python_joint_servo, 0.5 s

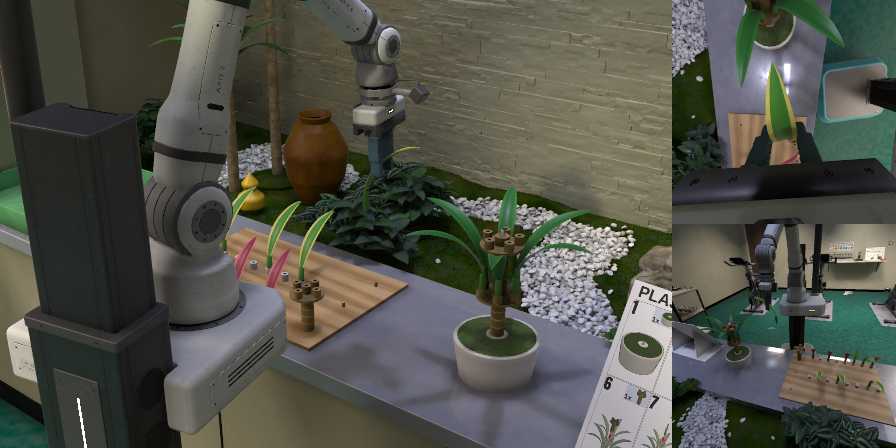R joints 16 13 117 -4 50 80, 475 -130 383, -1 -6 -100, -100 5 0, 29. Torso joints 484. Base. Camera -988 -831 999, 80 44 -41, 47 -88 -2
arm.servo_j([0.275, 0.221, 2.046, -0.074, 0.866, 1.398])
arm.gripper.move(0.029)
torso.move(0.484)
base.move(0.000, 0.000, 0.000)

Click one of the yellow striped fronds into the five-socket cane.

arm.servo_j([0.574, 0.322, 1.842, -0.112, 0.977, 1.584])
arm.gripper.move(0.000)
